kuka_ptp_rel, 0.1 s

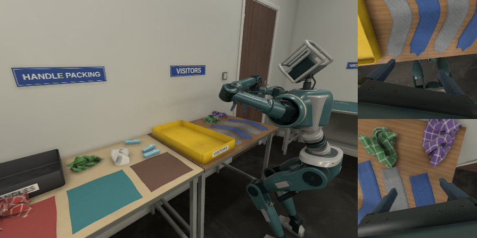R joints 92 32 -84 74 -96 80 18, 616 -164 902, 28 14 -95, 42 -91 0, 110. L joints 112 40 -79 129 -62 97 73, 289 112 994, 2 -2 -100, -33 -94 1, 110. Torso joints 277. Base. Camera -257 1186 1287, 75 -59 -30, -62 -78 -2

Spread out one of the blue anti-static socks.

L: PTP_REL {A1 -0.15, A2 -0.71, A3 0.00, A4 0.01, A5 -0.08, A6 -0.27, A7 0.09}
